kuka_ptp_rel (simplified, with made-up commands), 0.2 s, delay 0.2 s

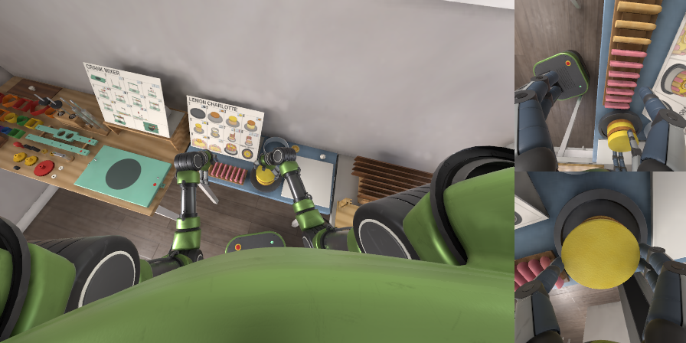R joints -9 -4 99 30 -68 128, 473 -109 80, 0 0 -100, -56 -83 0, 102, tips 0 -60 146, 12 59 147, -12 59 147. L joints -4 -6 111 15 -68 158, 485 166 143, 0 0 -100, 91 -42 0, 116, tips 0 67 145, 12 -66 146, -12 -66 146. Torso joints 770. Base. Camera 93 -8 933, 41 -6 -91, -14 -99 0

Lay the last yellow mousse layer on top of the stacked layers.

R: PTP_REL {A1 0.07, A2 0.03, A3 0.04, A4 0.02, A5 -0.10, A6 -0.03}
R: GRIP(101.7)
R: SET_thumb({thumb_x 0.0, thumb_y -5.1, thumb_z -0.8})
R: SET_index({index_x 0.0, index_y 3.6, index_z -0.6})
R: SET_middle({middle_x 0.0, middle_y 5.0, middle_z -0.7})
L: GRIP(116.3)
